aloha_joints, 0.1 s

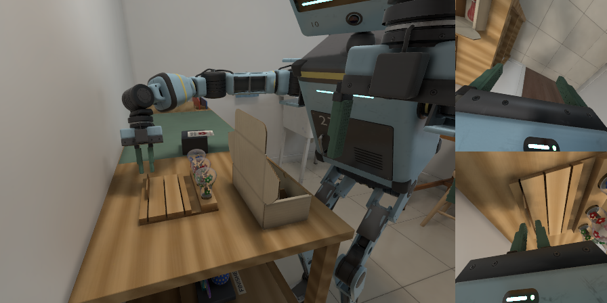R joints 119 32 -93 52 110 -74 -56, 690 -252 82, 10 36 -93, -96 29 0, 18. L joints 127 43 -69 88 -85 116 -133, 541 277 268, 0 0 -100, 0 100 0, 110. Torso joints 366. Base. Camera 809 366 375, -51 -77 -38, -84 55 0
[2.222, 0.751, -1.212, 1.535, -1.485, 2.018, -2.321, 1.00, 2.083, 0.557, -1.630, 0.906, 1.919, -1.297, -0.984, 0.17, 0.366, 0.000, 0.000, 0.000]

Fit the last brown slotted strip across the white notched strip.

[2.221, 0.751, -1.212, 1.535, -1.485, 2.018, -2.322, 1.00, 2.080, 0.551, -1.628, 0.899, 1.918, -1.292, -0.988, 0.17, 0.366, 0.000, 0.000, 0.000]
